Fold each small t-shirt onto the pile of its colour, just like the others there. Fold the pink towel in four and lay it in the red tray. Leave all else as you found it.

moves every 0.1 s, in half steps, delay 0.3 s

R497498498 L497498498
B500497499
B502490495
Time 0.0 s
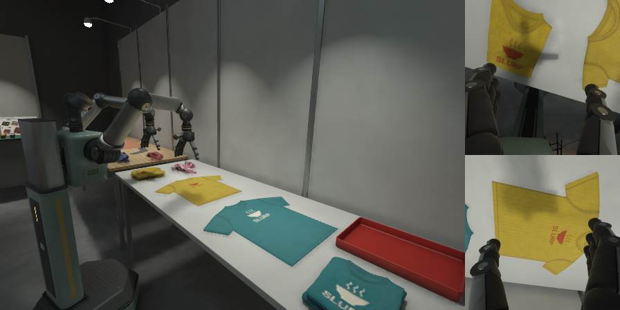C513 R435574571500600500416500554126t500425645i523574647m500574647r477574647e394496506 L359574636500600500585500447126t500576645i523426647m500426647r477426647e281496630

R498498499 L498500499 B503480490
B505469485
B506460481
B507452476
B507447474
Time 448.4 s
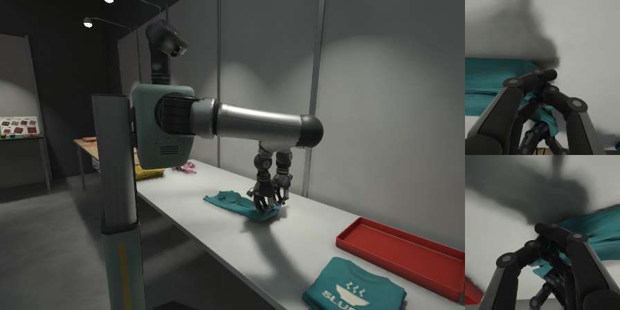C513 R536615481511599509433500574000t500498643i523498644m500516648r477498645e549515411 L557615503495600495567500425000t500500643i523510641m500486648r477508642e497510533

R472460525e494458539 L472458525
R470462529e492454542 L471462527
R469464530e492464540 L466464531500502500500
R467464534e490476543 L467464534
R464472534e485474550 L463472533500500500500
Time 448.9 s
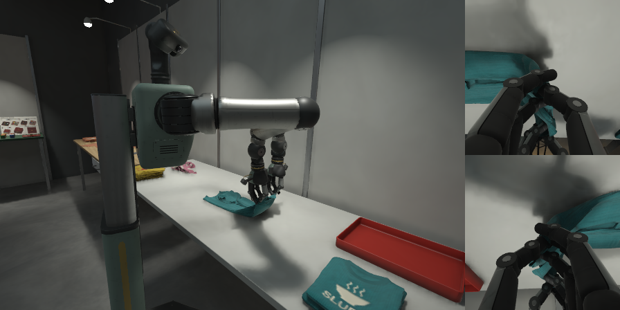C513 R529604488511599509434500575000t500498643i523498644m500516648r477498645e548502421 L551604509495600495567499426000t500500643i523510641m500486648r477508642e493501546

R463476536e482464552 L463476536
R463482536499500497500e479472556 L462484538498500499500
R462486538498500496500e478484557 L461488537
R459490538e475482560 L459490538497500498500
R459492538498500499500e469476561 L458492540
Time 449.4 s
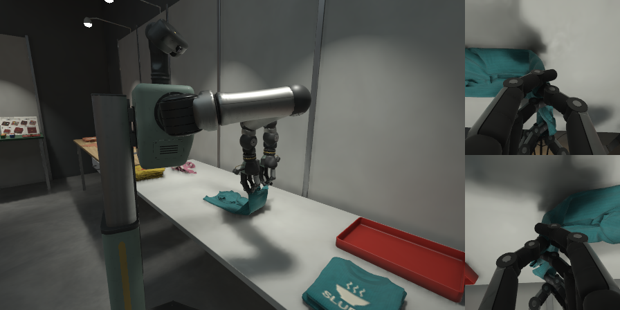C513 R521596497511599509434501575000t500498643i523498644m500516648r477498645e544494434 L542596519496600495566499425000t500499643i523510641m500486648r477508642e485495559

R459494538498500499500e468482558 L459494538498500499500
R461498537498500499500 L459496538498500499500
R463502536 L462500538
R462506535 L462506538
R462512535 L462512535
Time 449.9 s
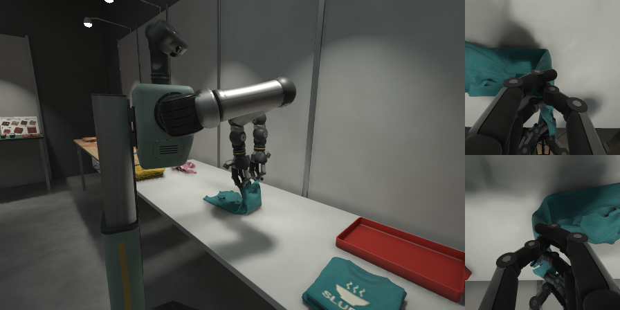C513 R510594508513599507434503575000t500498644i523498644m500516648r477498645e536489450 L531594529498600493566496425000t500499643i523510641m500486648r477508642e475493573

R461516537501500498500 L462516535
R462520535 L463520533
R464522534 L463522533
R466522531 L465524533
R469524528502500501500 L468524529502500501500
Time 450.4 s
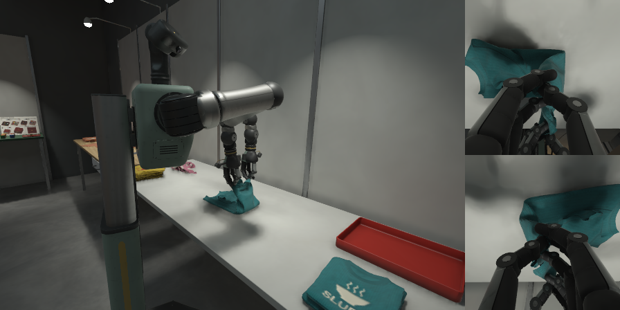C513 R500597518513599507434504575000t500498644i523498644m500516648r477498645e529494462 L521597540498600492566496425000t500499643i523510641m500486648r477508642e465495582

R470528526503500502500 L470526529
R471532527 L471532527503500502500
R471536527503500502500 L472536525503500502500
R473536524 L473536524
R479530518 L478530519502500501500
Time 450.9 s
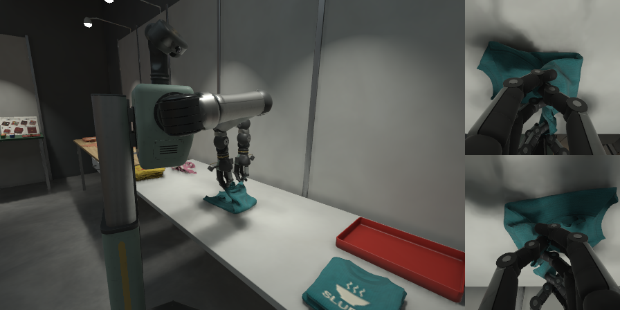C513 R491605527513599508434503575000t500498644i523498644m500516648r477498645e522500471 L512605549497600493566497425000t500499643i523510641m500485648r477508642e458499588

R485524512502498501500 L485522512
R492512505 L492510505
R497502498502500501500
L499498497
hold
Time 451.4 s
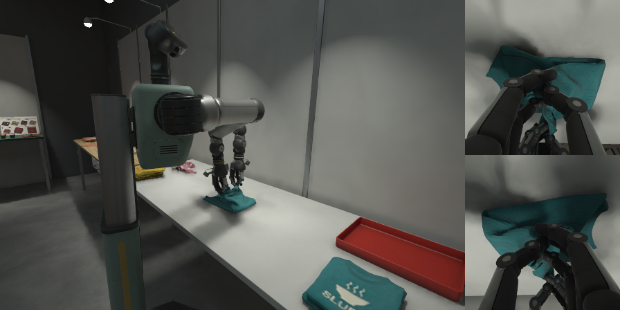C513 R486613533511599509433501575000t500498644i523498644m500516648r477498645e517507475 L507613555496600495566499425000t500499643i523510641m500485648r477508642e455503590

hold
hold
R500498496 L500498496
L501498494
hold
hold
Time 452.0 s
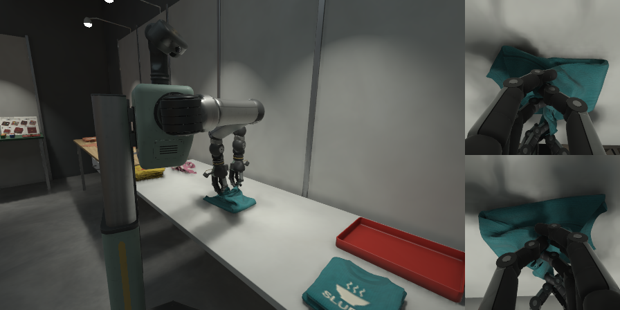C513 R486613533511599509433500575000t500498644i523498644m500516648r477498645e518507475 L507613555496600495566499425000t500499643i523510641m500485648r477508641e455503590

R499498497
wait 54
R496502500 L497502501
R492508505 L492506505
R489514510502500501500 L487512509502500501500
R488516511502500504500e498536503 L485516512
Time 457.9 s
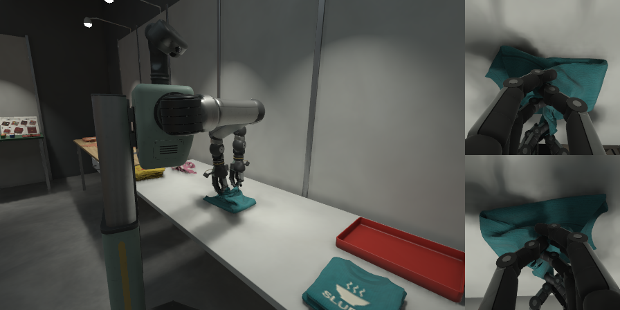C513 R485614533511599509433500575000t500498644i523498644m500516648r477498645e518507475 L507614555496600495566499425000t500499643i523510641m500485648r477508641e455503589

R485518512e498544499 L487518513e497506501
R485518512503500502500e493536503 L485516512
R485516512e490522505 L485514512502500501500
R483518513504500500500e490528505 L483516513
R482516514e487528506 L484512514
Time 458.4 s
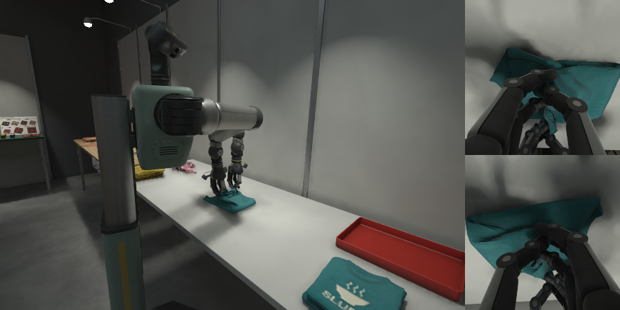C513 R482619537509599511433498575000t500498644i523498644m500516648r477498645e516514476 L503619559495600496566500425000t500499643i523510641m500485648r477508641e453504591

R483516513504500500500e489532503 L484512514
R486512510e494530499 L487508509
R490508505e494528499 L490506505
R494502501502500501500e496520500
L498498499
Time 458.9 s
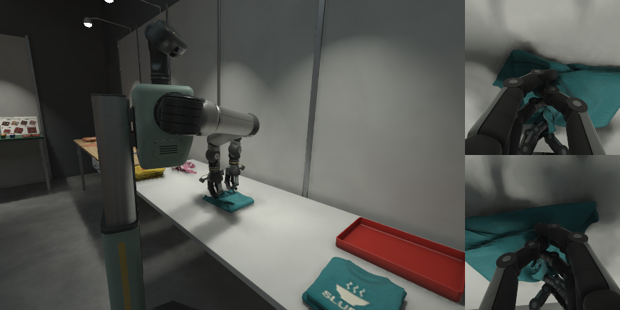C513 R478623541509599514433496575000t500498644i523498644m500516648r477498645e513522477 L499622562495600496566501425000t500499643i523510641m500485648r477508641e450506592

hold
hold
hold
R500488496 L502488497
R504474493498500499500 L505474492
R509460489 L510462487
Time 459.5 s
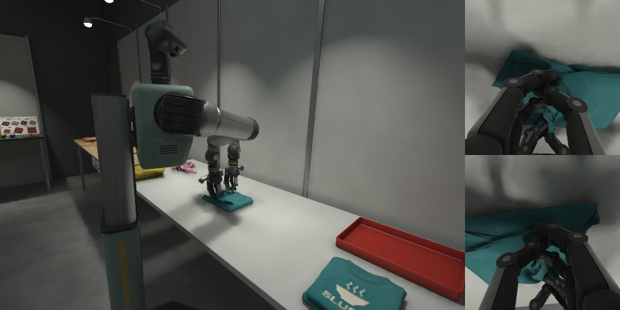C513 R478623541508599514433495574000t500498644i523498644m500516648r477498645e513524477 L499622563495600496566501425000t500499643i523510641m500485648r477508641e450506592

R512452484498500496500 L512454484500498500500
R513450482498500496500 L514450481
R514450481498500496500e510452499 L514452481
R515452479497502498500e512444496 L517456480
R518454478497502498500e510440495 L518458478497500501500e511490493
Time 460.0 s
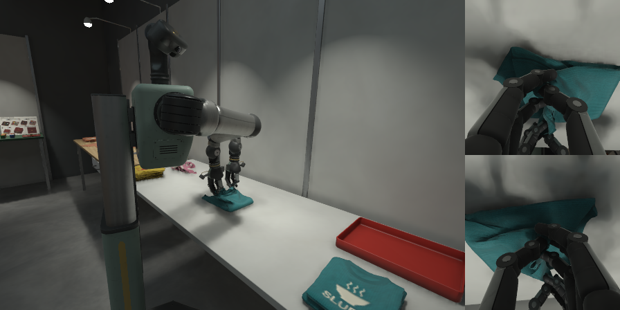C513 R480614539510599513433497574000t500498643i523498644m500516648r477498645e516518475 L502614560495600496567500426000t500499643i523510641m500485648r477508641e450502592

R521456473e515440488 L523456474e516478489
R526456469e524450477 L525456468
R529456464e524448473 L531454462
R532454461e525444468 L534454460
R532458461e527458465 L533458462
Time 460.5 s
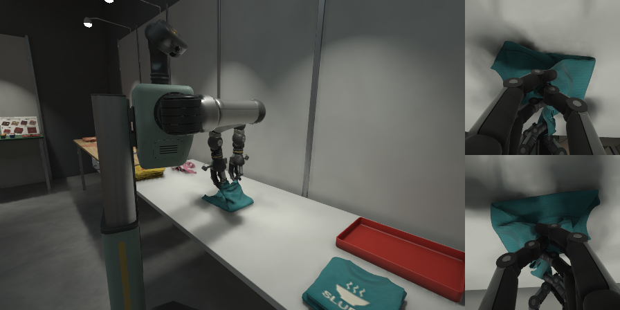C513 R485602534512599511434500575000t500498644i523498644m500516648r477498645e521503472 L507602555495600494567499426000t500499643i523510641m500485648r477508641e454496589

R528464466e527472465 L528464466
R520476475e515476476 L518476476
R510488487e505482489 L508488486
R491504506e492500509 L491504506
R475518522e476514530 L476518523
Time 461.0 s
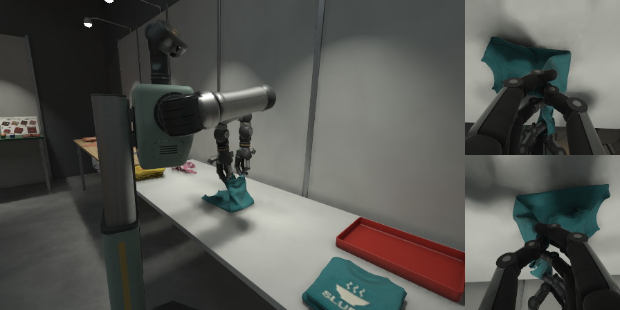C513 R494592524511599511434499575000t500498644i523498644m500516648r477498645e527491463 L516592545495600495567500426000t500499643i523510641m500485648r477508641e462491584

R466528531 L465528533
R465532533 L464532534
R469534530 L469534530
R472534525502500501500 L472534525
R475536522503500502500 L475534522
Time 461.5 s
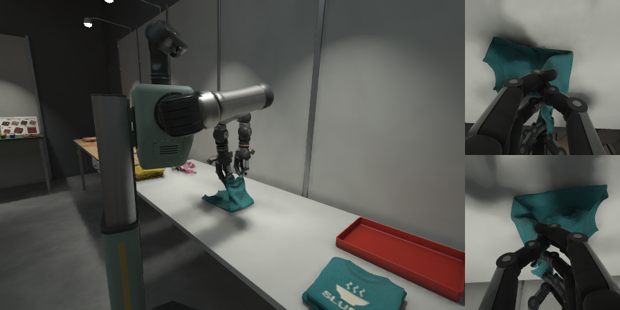C513 R489597530512599510434500575000t500498644i523498644m500516648r477498645e522494470 L510597551495600494567499426000t500499643i523510641m500485648r477508641e456493588

R475538522 L475536522
R473538524503498502500 L475538522
R476538523e486552515 L476538523
R478540519503500502500e494576506 L477540521e492516505
R479542518505500503500e496588500 L479540518e492518505
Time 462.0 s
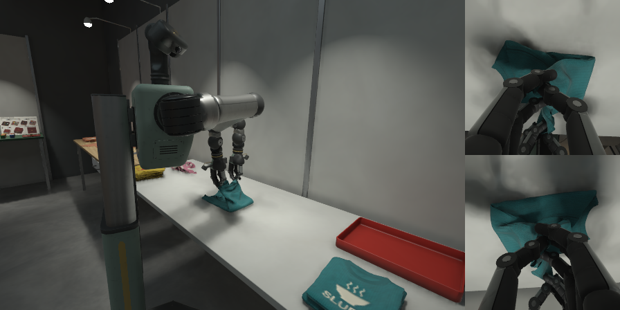C513 R481607537510599512434498575000t500498643i523498644m500516648r477498645e515503477 L503607558495600494567499426000t500499643i523510641m500485648r477508641e450499592

R482542514e490590496 L480542516
R483542513503500502500e487584494 L482542514
R484536511503500502500e487564494 L484534514501500498500
R490526508e489544495 L489524507
R493512503e493524496 L496510502
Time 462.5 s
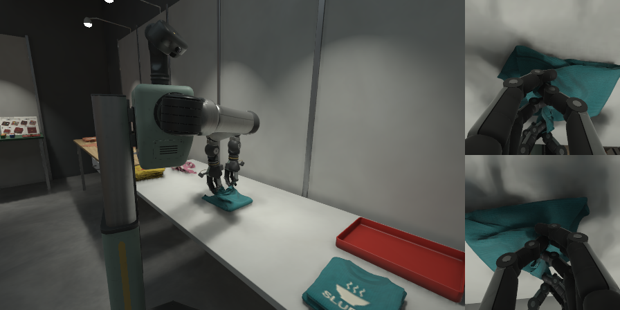C513 R477618543508599514434495575000t500498643i523498644m500516648r477498645e513525477 L498618563494600494567500426000t500499643i523510641m500485648r477508641e447504594

L498502499
hold
hold
hold
hold
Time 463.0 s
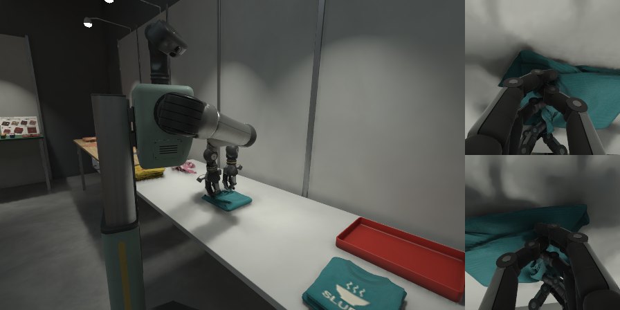C513 R475623544508599515434494575000t500498643i523498644m500516648r477498645e511531476 L497622565495600495567499426000t500499643i523510641m500485648r477508641e446506594

hold
R499498497502500501500
hold
Rt500503498i500503501m500492497r500503500 Lt500489492i500495502m500516494r500496501
R498498499t500490500i500514503m500499498r500514502 Lt500506499i500484504m500504497r500484504
Rt500480501i500522502m500506498r500523502 L498498499t500520502i500472506m500494499r500474505
R497496501t500478501m500508499r500518501 L497496501t500525502i500478503m500491498r500480503
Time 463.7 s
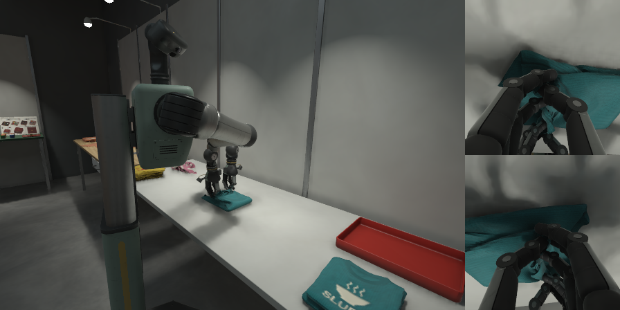C513 R475623544507598516434493574000t500498644i523499644m500516648r477498645e511531476 L497622565495600495567499426000t500499643i523510641m500485648r477508641e446506594

R497496501502500501500t500483501i500514501m500508500r500515501 L497496501502500501500t500523503i500484502m500490500r500483502
R496496500 L496496500t500512501i500488501m500494500r500489501
R497498498502500501500t500496500m500501500 L496496500m500498500
R497496501502500501500r500502500
L497498501i500498500
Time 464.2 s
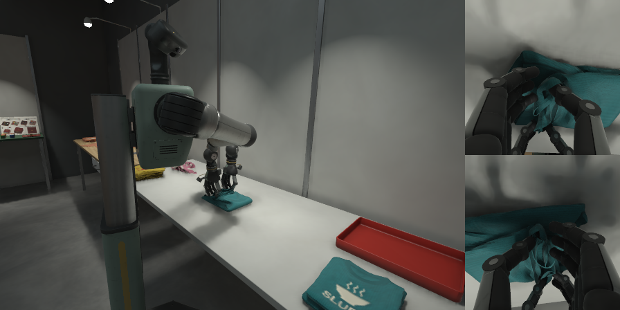C513 R474622545507598516434492574028t500477645i523521646m500523646r477521647e511531476 L496622566495600495567500426027t500523645i523483646m500478647r477482646e446506594

R498498499 L497498501
hold
hold
hold
R492498505505500503500 L492496505503502502500
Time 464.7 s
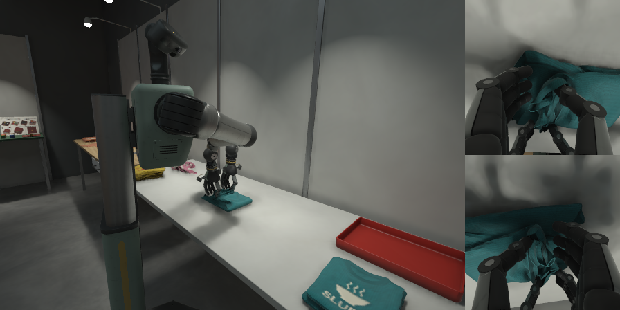C513 R474622545506598517434491574031t500475645i523523647m500524646r477524647e511531476 L496622567495600495567500426031t500525645i523476647m500477647r477476647e446506594

R485498512507500507500 L485496512505502503500
R477496521510500511500 L476496523507500507500e494508501
R472494530513500510500 L470494529509500508500e488512504
R479486522511500509500 L477486521509500508500e492508505
R487474509 L489474510e497494501
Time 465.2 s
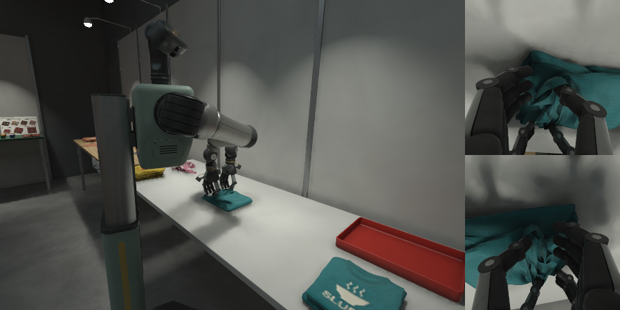C513 R470622549500597523435483574031t500475645i523523647m500524646r477524647e512532475 L492621571491600500566506425031t500525645i523476647m500477646r477476647e445506595

R499456497 L498458499503500502500
R504446490 L503446492
R507454485499500497500 L506454490
R508468484498500496500 L506468490e511476493
R510482485497500498500 L509482489
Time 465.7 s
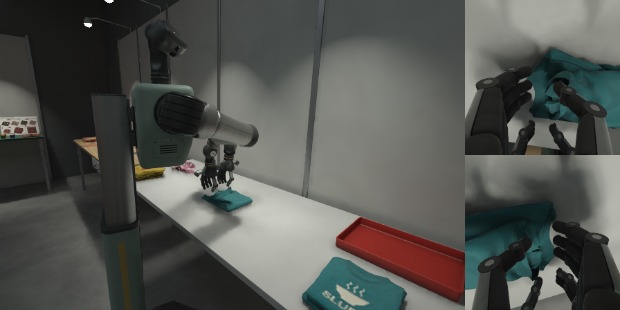C513 R469614551497597526435479573031t500475645i523523647m500524646r477524647e514529475 L490613573488599503566510426031t500525645i523476647m500477646r477476647e442503596

R513492482497500498500 L511490486
R514494481e514488492 L513496482
R514496478498500499500e517480492 L515496479
R516496475496500500500e517476492 L519496477
R520496472e520482487 L520496475
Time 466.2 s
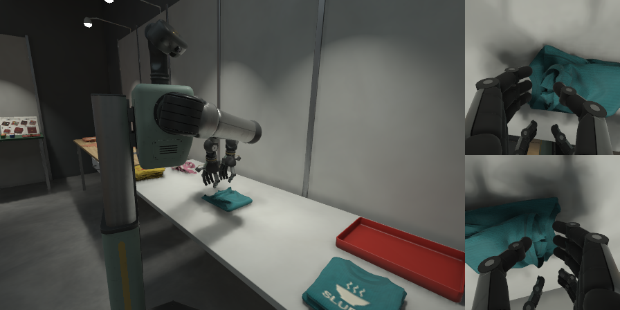C513 R472609547500597524435482573031t500475645i523523647m500524646r477524647e517526473 L494609569488599503566510426031t500525645i523476647m500477646r477476647e445500594

R521496471498500499500e520492484 L521496473
R524498470498500499500e523482482 L524496470
R524498465498500499500e521472485 L528498466
R528496463497500498500e524476480 L529498464
R529496461 L532496461
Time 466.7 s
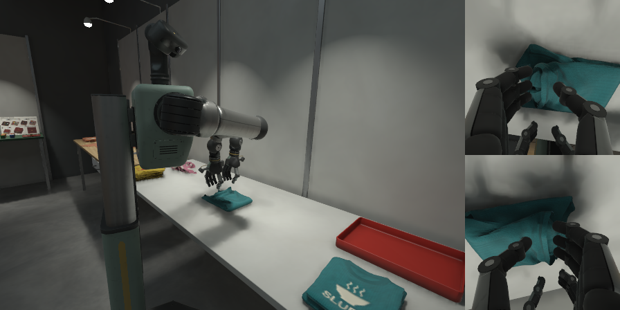C513 R477609541500598522435484574031t500475645i523523647m500524646r477524647e522521470 L499608563488599503566510426031t500525645i523476647m500477646r477476647e452500591

R532498461497500501500 L533496459
R532498456497500501500 L536496457
R533498455497500498500e530478467 L538498455
R536498454e525466471 L541498453
R539496453e528472463 L542498451500500500500
